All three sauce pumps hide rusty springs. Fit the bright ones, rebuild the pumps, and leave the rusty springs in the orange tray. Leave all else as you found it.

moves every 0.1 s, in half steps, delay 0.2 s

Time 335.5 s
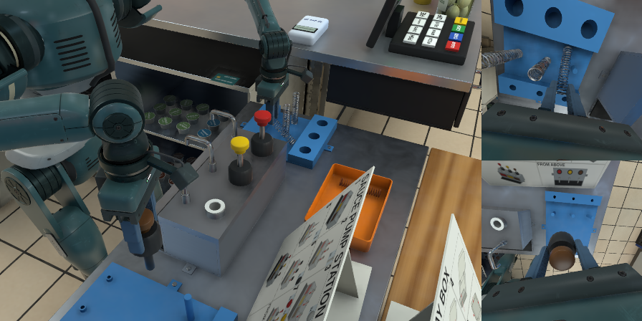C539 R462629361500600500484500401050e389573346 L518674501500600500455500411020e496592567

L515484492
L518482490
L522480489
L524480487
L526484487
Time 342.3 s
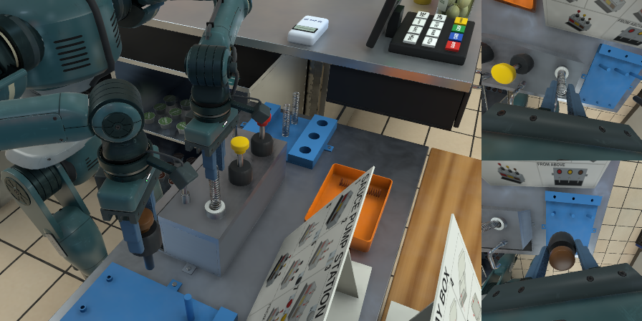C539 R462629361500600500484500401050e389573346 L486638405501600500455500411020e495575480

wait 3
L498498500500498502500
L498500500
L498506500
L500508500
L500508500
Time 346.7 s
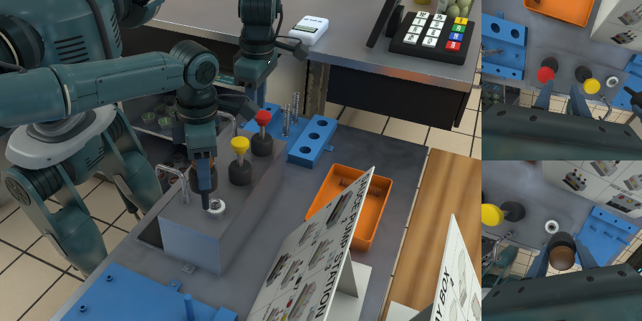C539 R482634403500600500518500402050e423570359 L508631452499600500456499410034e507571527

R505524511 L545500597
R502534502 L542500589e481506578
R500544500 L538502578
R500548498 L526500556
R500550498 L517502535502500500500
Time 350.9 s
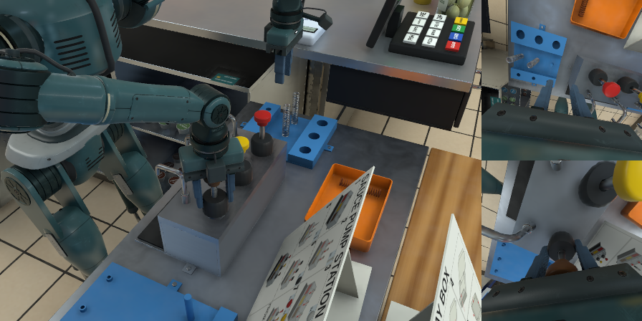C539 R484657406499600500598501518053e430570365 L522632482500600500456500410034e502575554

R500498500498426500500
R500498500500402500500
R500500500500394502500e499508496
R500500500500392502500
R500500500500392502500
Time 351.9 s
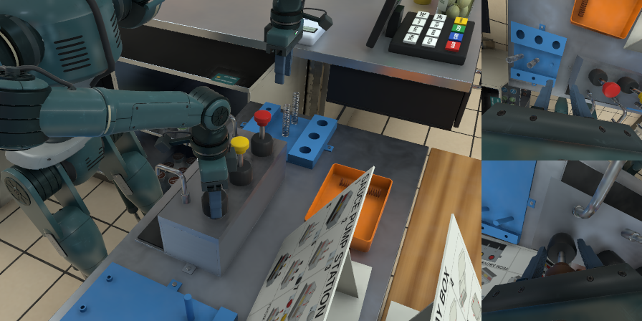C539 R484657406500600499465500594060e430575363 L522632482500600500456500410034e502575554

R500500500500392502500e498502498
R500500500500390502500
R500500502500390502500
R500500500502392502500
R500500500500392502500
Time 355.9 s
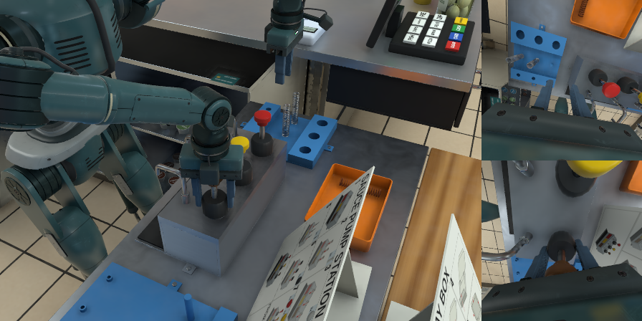C539 R484657406499600500600501490051e431569366 L523632481500600500456500410034e502575554

R500500500500500500500
hold
hold
hold
R500498502500474498510
R499498504500448500509
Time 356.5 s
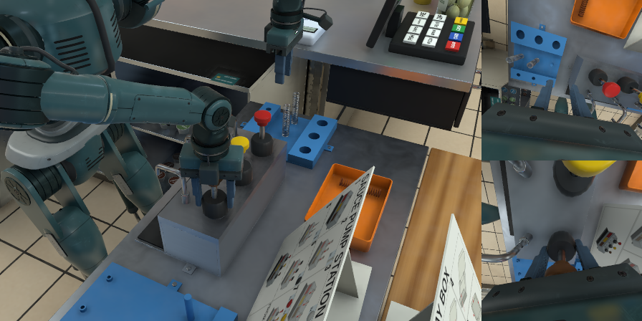C539 R484657406499600500599501490051e431569366 L522632481500600500456500410034e502575554

R498498502500422500500
R500500500500402500500
R500500500500394502500
R500500500500390502500
R500500500500390502500e500508498
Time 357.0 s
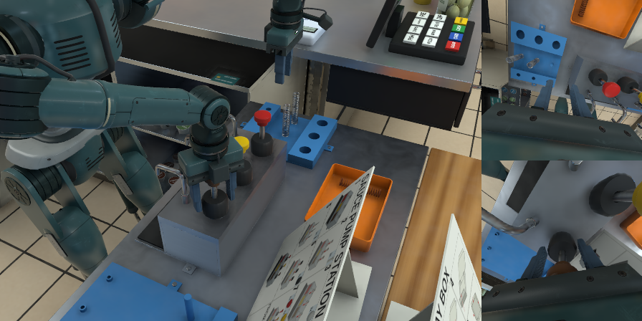C539 R484657406500600500579500562060e430572364 L522632481500600500456500410034e502575554

R500500500500392500500
R500500500500392500500
R500502500500390502500
R500500500500390502500e502506500
R500500500500392502500
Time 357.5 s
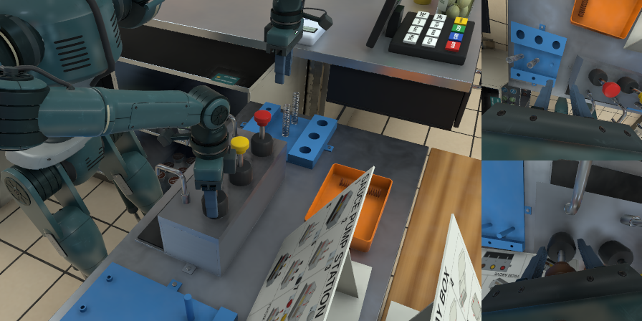C539 R484657406500600500485500599060e429576363 L522632481500600500456500410034e502575554

R500500500500392502500
R500500500500392502500
R500500500500392500500
R500500500500390500500e498504498
R500500500500390502500
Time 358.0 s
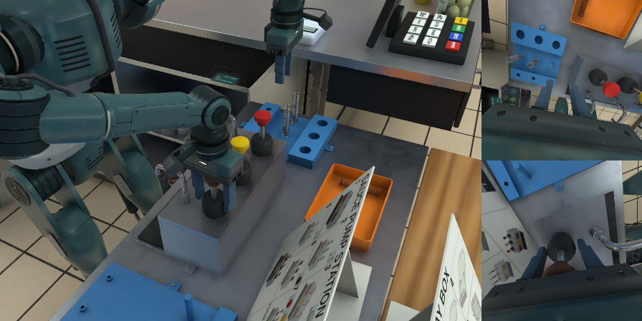C539 R484657406500600500412500547060e429577362 L522632481500600500456500410034e502575554

R500500500500392502500
R500502500500392502500
R498500500500392502500e500502500
R500500500500392502500
R500500500500390502500
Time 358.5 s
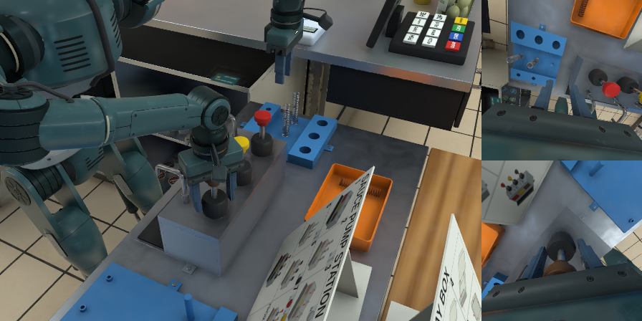C539 R484657406500600500415500447060e429579362 L522632481500600500456500410034e502575554

R500500500500390502500
R500500500500396502500e500500500
R500500500500416500500
R500500500500444500482
R500500500500490500500
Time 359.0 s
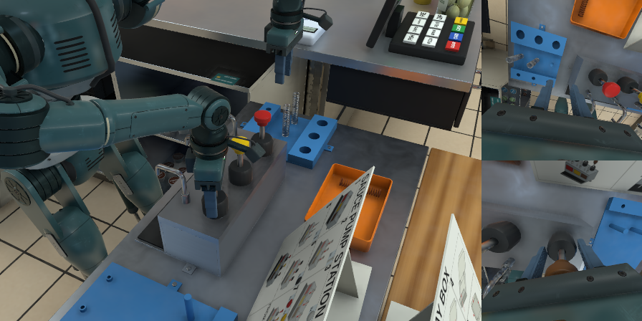C539 R484657406500600500500500400060e429580361 L522632481500600500456500410034e502575554

R500500500500538500500
R500500502500576500500
R500500502500598498500
R500500500500608498500e502492502
R500500500500610498490
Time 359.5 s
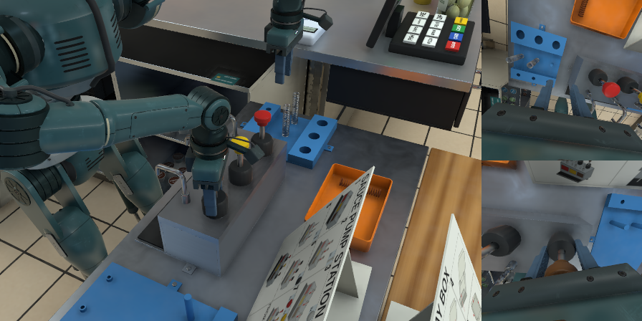C539 R484657406500600500466500406050e429581361 L522632481500600500456500410034e502575554

R500500500500610498500
R500500500500608498500e498492500
R500500500501608496500
R498500500499608496500
R498500500499610496500e500490502
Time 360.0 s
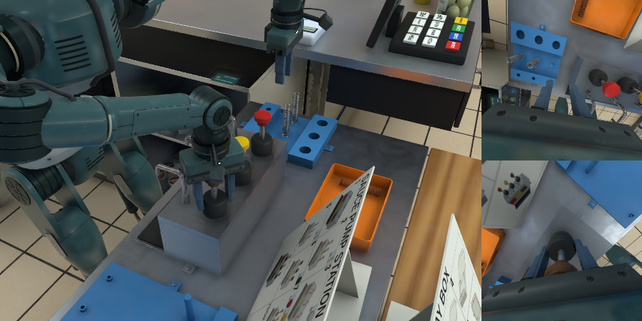C539 R484657406499600500402499481050e429579362 L523632482500600500456500410034e502575554

R498500500499608496500
R498500500499610496500
R496500499497610495500
R496500499497608495500e498484502
R496500499497608495500
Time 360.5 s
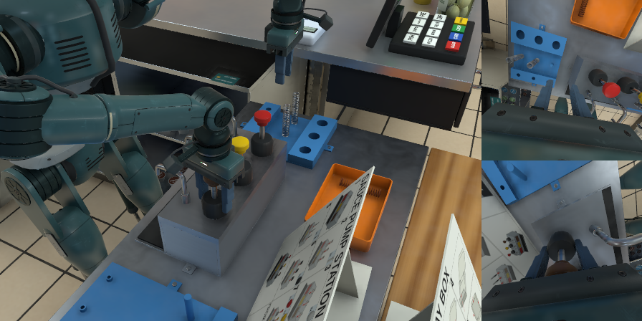C539 R485657406498600501428498569050e430578363 L523632481500600500456500410034e502575554

R496500499496608497500
R496500499496608499500
R496500501496608499500e507486509
R496500501496608499500
R496500501496608499500
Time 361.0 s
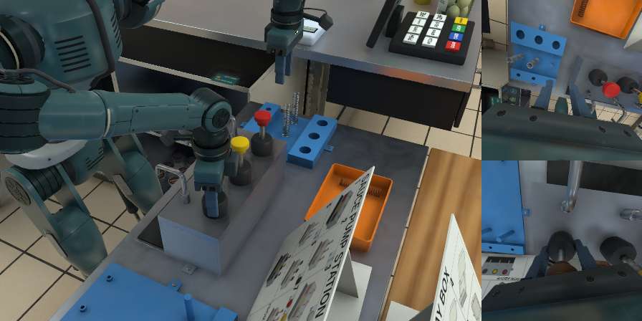C539 R485657406500600501523499597050e429575363 L522632481500600500456500410034e502575554

R496500501498608500500
R496500501498608500500e503480508
R498500502498610500500
R497500504500610498500
R497500504500602498500
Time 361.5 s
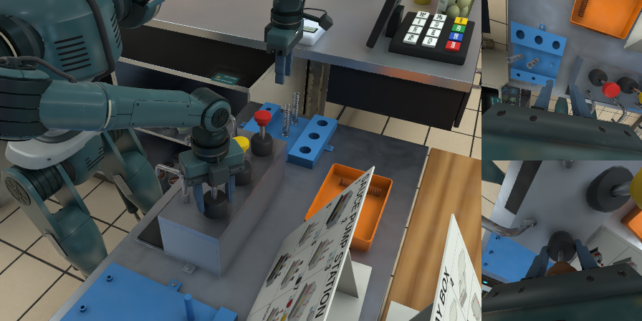C539 R484658406500600500596500529050e430572364 L522632481500600500456500410034e502575554

R497500504500562498500
hold
R500498502498502498500
hold
hold
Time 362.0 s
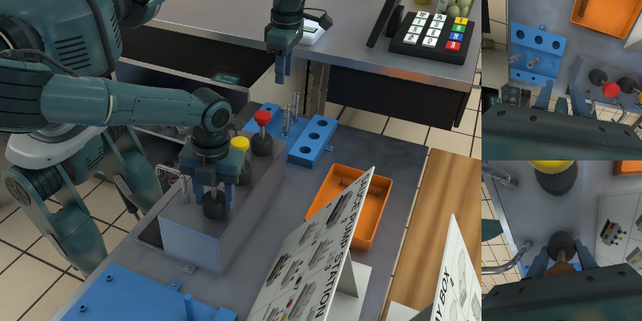C539 R484658406499600500595501470050e431570365 L522632481500600500456500410034e502575554

R499498504498476498510
R499498504498448500500
R500500500498420500500
R500500498500402500500e497506495
R500502500500394500500
R500500500500392502500
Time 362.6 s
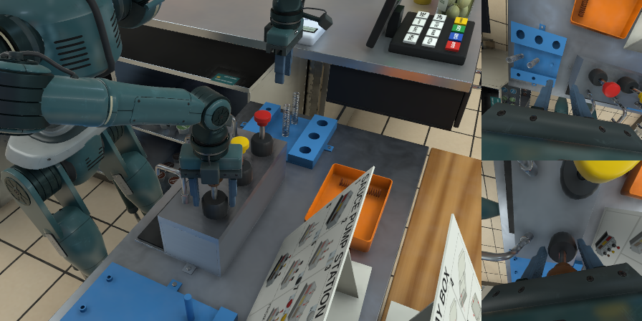C539 R484658406500600500599500515060e430571365 L522632482500600500456500410034e502575554

R500500500500392502500
R500500500500390502500
R500500500500390502500e500506498
R500500500500392500500
R500500500500392500500
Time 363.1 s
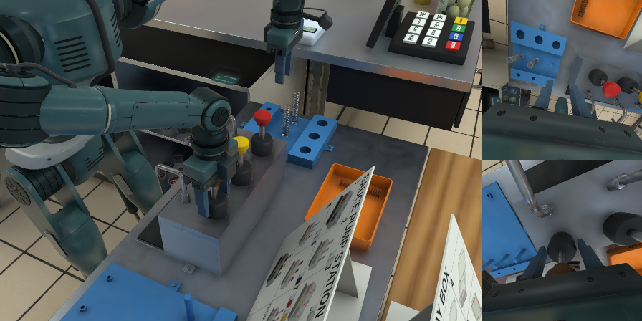C539 R484658406500600500536500593060e430575364 L522632481500600500456500410034e502575554

R498502500500392502500
R500500500500392502500
R500500500500392502500e500502500
R500500500500392502500
R500500500500392502500
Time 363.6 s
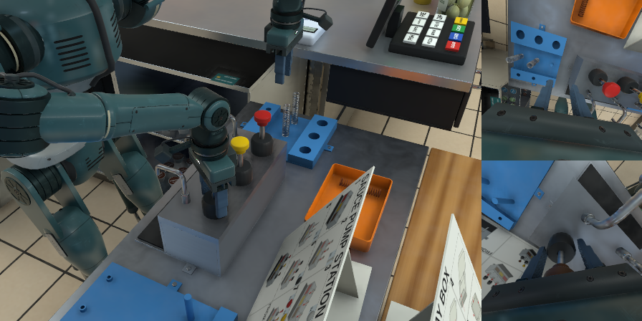C539 R484658406500600500438500578060e429577363 L522632481500600500456500410034e502575554

R500500500500390502500
R500500500500390500500
R500500500500392502500e498502498
R500500500500392502500
R500500500500392502500
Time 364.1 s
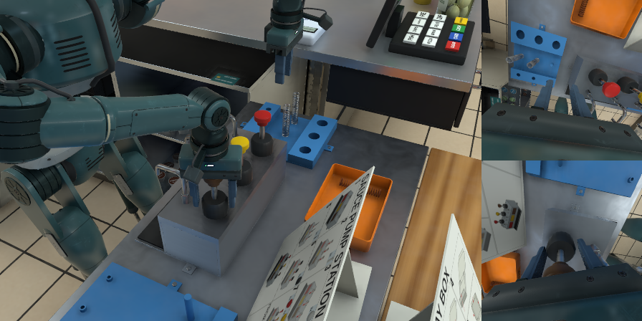C539 R484658406500600500400500496060e429579362 L522632482500600500456500410034e502575554

R500500500500390502500
R500500500500392502500
R500500500500396502500e500500500
R500500500500414502500
R500500500500442500482
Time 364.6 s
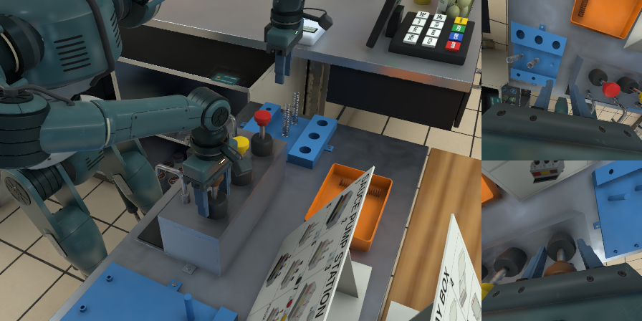C539 R484658406500600500453500412060e429581361 L522632482500600500456500410034e502575554

R500502500500490500500
R500500500500538500500
R500500502500576498500
R500500500500598498500e503492505
R500500500500606498500
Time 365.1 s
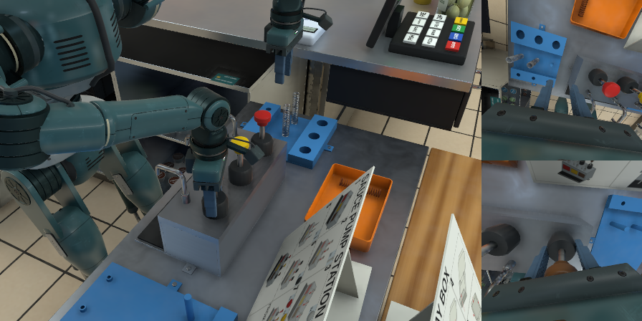C539 R484658406500600500474500403051e429581361 L522632481500600500456500410034e502575554

R500500500500610498500
R500500500500610498500
R500500498501610496500e498492500
R498500498501608496500
R498500498499608496500
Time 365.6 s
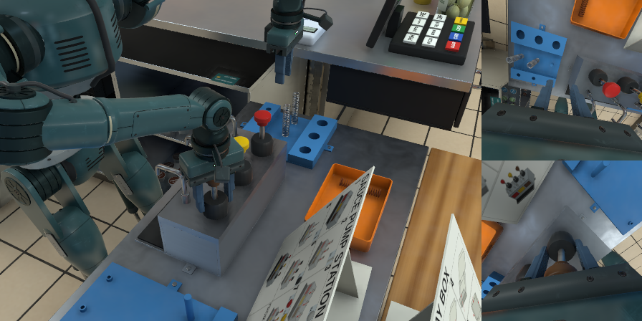C539 R484658406499600500407499462051e429580362 L522632482500600500456500410034e502575554

R498500498499610496500e498490500
R498500498499610496500
R496500497499608496500
R496500497499608496500e498486502
R496500499497608495500
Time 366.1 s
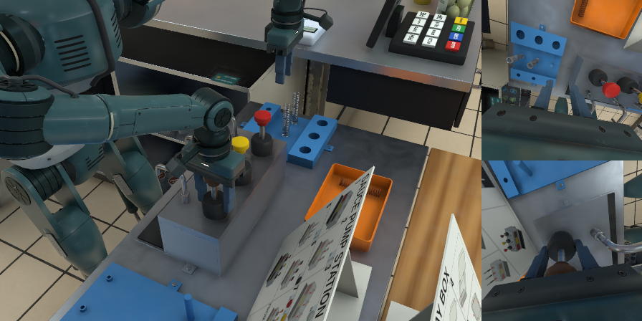C539 R485658406499600500421499561051e430578363 L523632482500600500456500410034e502574554

R496500499496610497500
R494500499496608497500
R494500499496608497500
R494500501498608500500e503486506
R496500501498604500500
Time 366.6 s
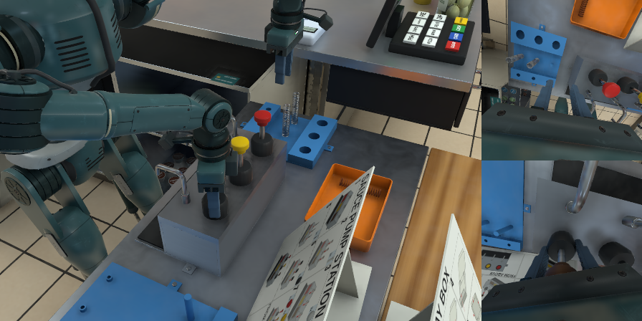C539 R485658406500600501523499597051e430575363 L523632481500600500456500410034e502575554

R496500501498586500500
R495500503500566500500
R495500503500556500500
R495500503500554500500
R497500504500556500500
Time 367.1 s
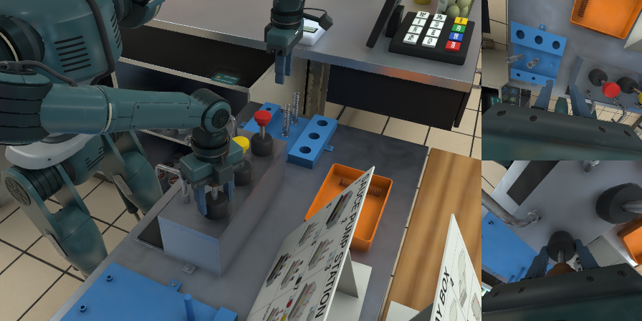C539 R484658406500600500587500550051e430573364 L522632481500600500456500410034e502575554

R497500504500556500500
R497500504500554500500e503488506
R497500504500554498500
R498500500500542498500
R498500498500528500500
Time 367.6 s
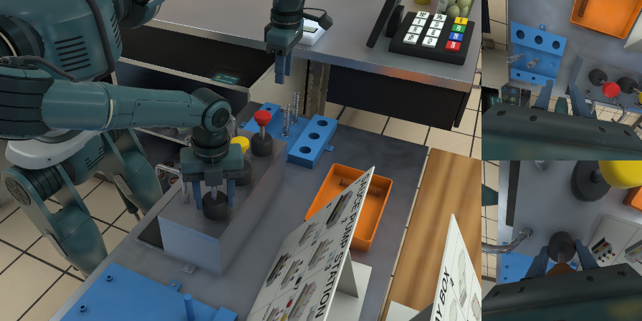C539 R484658406500600500600500501050e431571365 L522632482500600500456500410034e502575554

R500500500500492500500
hold
hold
hold
R498500500500494500490
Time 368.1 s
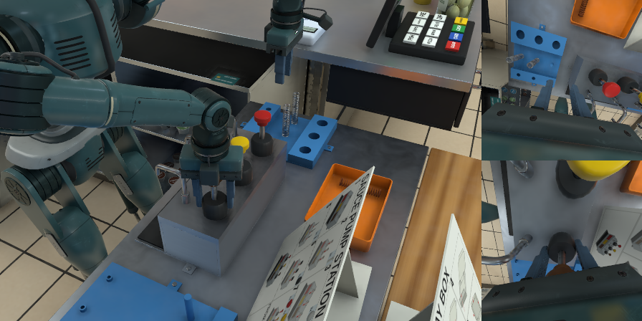C539 R484658406500600500600500492050e431571365 L522632482500600500456500410034e502575554

R498500500500494500517
hold
hold
hold
hold
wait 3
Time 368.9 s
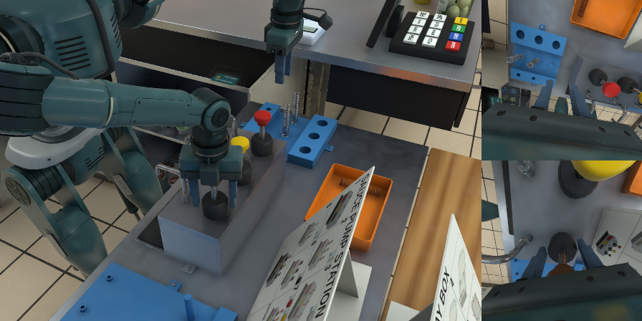C539 R484658406500600500600500494067e431571365 L522632482500600500456500410034e502575554

R502494500
R500482500
R500460500500502500500
R500434500500504500500
R500420502500504500500
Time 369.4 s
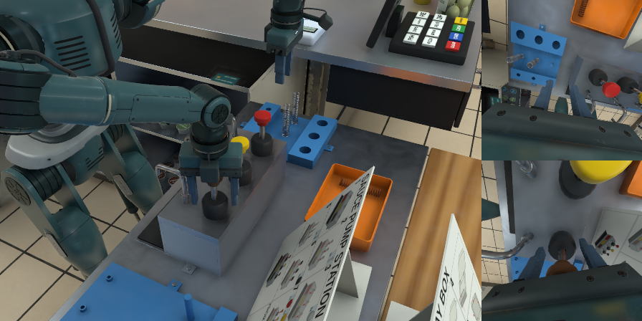C539 R484655406500600500600500495067e430570365 L522632482500600500456500410034e502575554

R501420506500504500500
R508432517500506500500
R518450533500506500500
R525470554500504500500
R532490573500504500500e547486555
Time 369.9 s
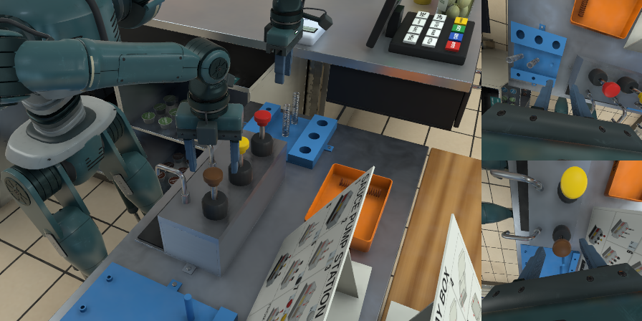C539 R486634410500600500599500490067e428560368 L522632481500600500456500410034e502575554

R535502580500506500500e552496560
R532506571e547504555
R525506554502504500500
R517504537
R509502519
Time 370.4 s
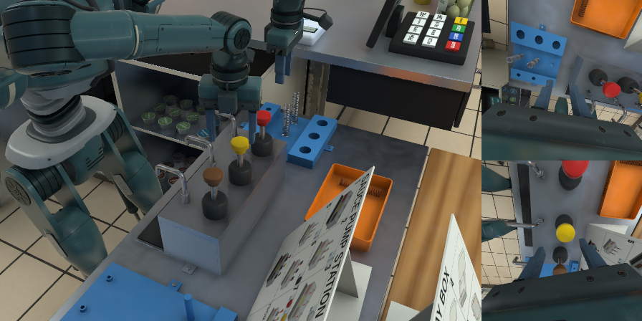C539 R494634429499600499599500485067e440560382 L522632482500600500456500410034e502575554

R503500508
hold
R500500500
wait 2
R503514496500502500500
R505532493498504500500
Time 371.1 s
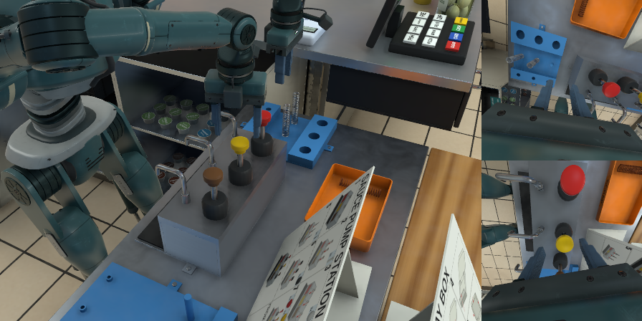C539 R496634431500600500599500485067e442560384 L522632482500600500456500410034e502575554

R505556493498508500500
R505572495500510500500
R503576496500510500500
R502568498500508498500
R500550500500506498500
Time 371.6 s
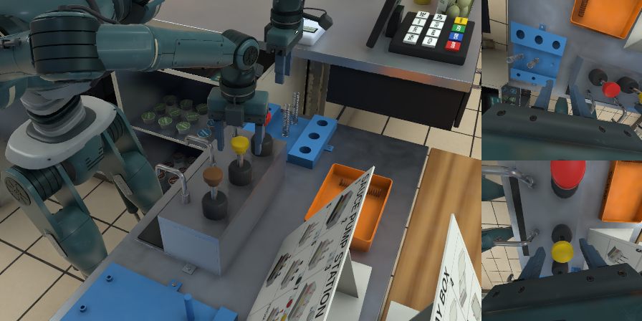C539 R497648430499600499598500479067e445567384 L522632482500600500456500410034e502575554

R500530498500504500500
R500514500500502500500
hold
hold
R500498500500500500476
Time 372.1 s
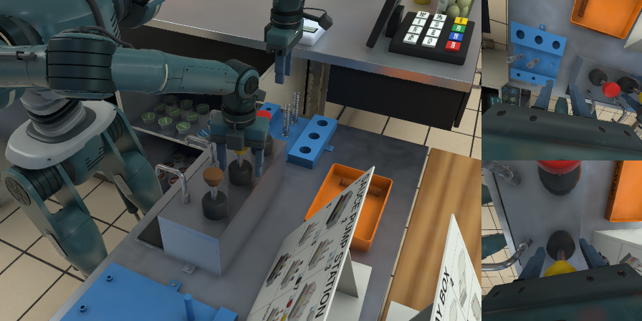C539 R497657430500600500597500474067e446571385 L522632482500600500456500410034e502575554

hold
hold
hold
hold
hold
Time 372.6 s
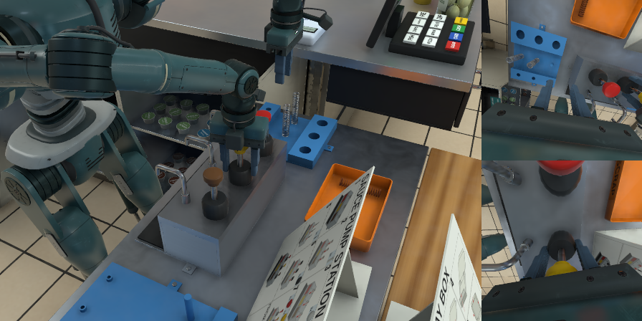C539 R497657430500600500597500474051e446571385 L522632482500600500456500410034e502575554

hold
R500500498500500498490
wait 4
R502500498498454500500
R502500498498408502500
R500500498498392502500
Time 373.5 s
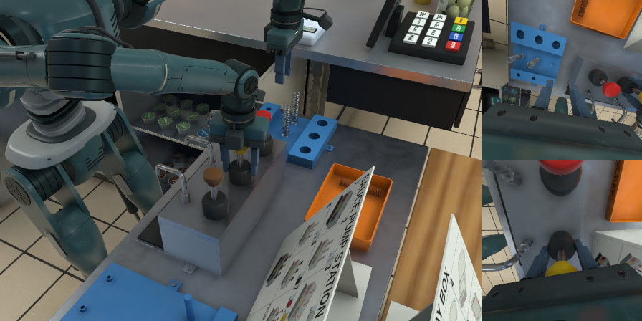C539 R497657430500600500599500488050e446572384 L522632482500600500456500410034e502575554

R500500498498390502500
R500500498498390502500
R500500498497392504500
R498500498495392503500
R498500498495390503500
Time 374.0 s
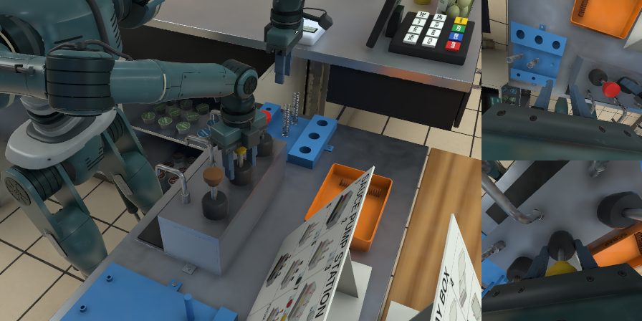C539 R497657430501600501561499579050e446576381 L522632482500600500456500410034e502575554

R498500498495390503500
R498500498494390503500e503504505
R498500498494392503500
R499500496494392503500
R499500496494392501500
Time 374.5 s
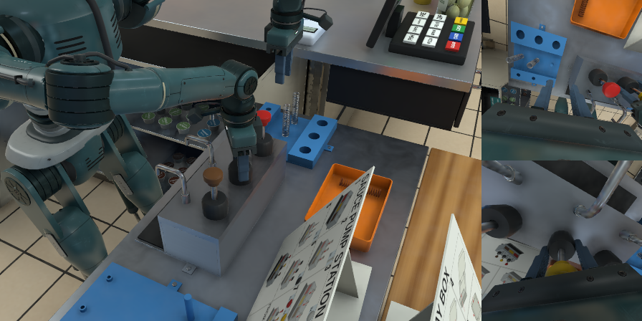C539 R497657430501600502461498592050e445580380 L522632482500600500456500410034e502575554

R499500496494392501500
R499500496494390499500
R499500496494390499500
R499500496494392499500e502500502
R501500496496392497500
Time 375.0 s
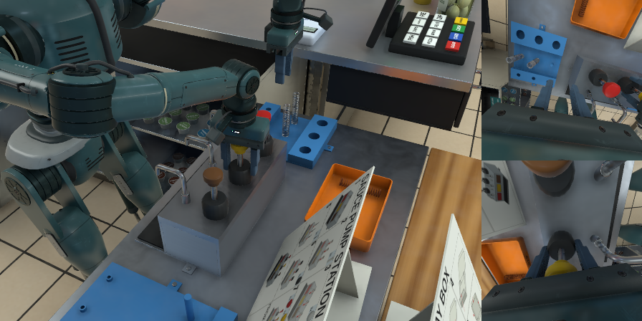C539 R497657430499600501401499513050e445583379 L523632482500600500456500410034e502575554

R501502496496392497500
R501502496498392500500
R501502496498392500500
R501502496498394500500
R501502496498414500500e500498500
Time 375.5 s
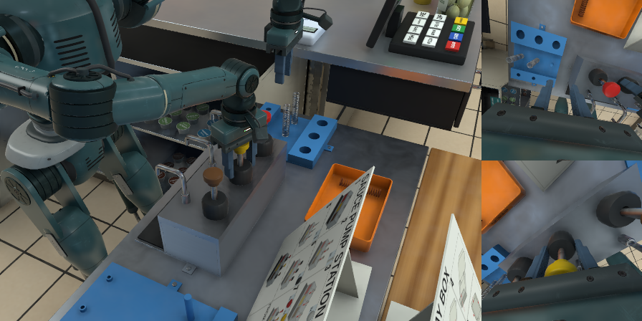C539 R497657430500600500439500421050e445584379 L522632482500600500456500410034e502575554

R501502496498442500510
R501502496498490500500
R500500500500538500500
R500498502500574500500
R500500502500598498500
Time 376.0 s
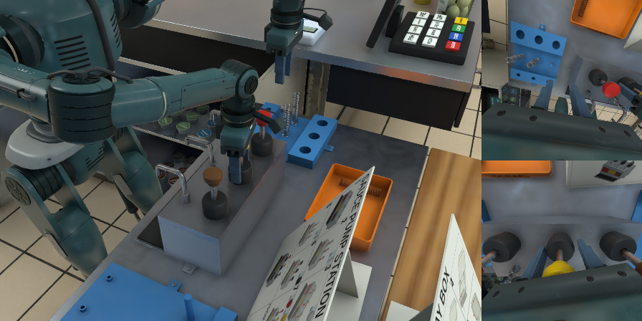C539 R497657429500600500471500404060e445584379 L522632481500600500456500410034e502575554

R500500502500606498500
R500500500500608498500e501488504
R500500500500610498500
R500500500500608498500
R500498500500608498500
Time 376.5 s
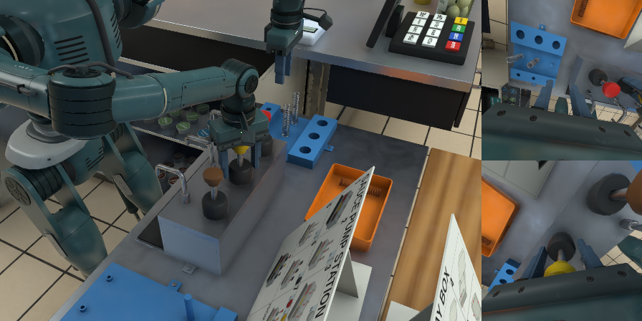C539 R497657430500600499405500468060e445583379 L522632482500600500456500410034e502575554

R500500500500610498500
R502500500500610498500e501490504
R502500500500608498500
R500500500500608498500
R500500500501608496500
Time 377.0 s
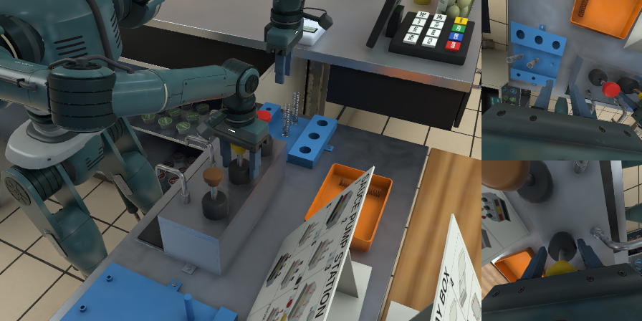C539 R497657430500600499432501573060e446580380 L522631482500600500456500410034e502575554

R500500500501608496500e499484504
R500500500502610498500
R500500500502608498500
R500500500500608498500
R500500500500608498500
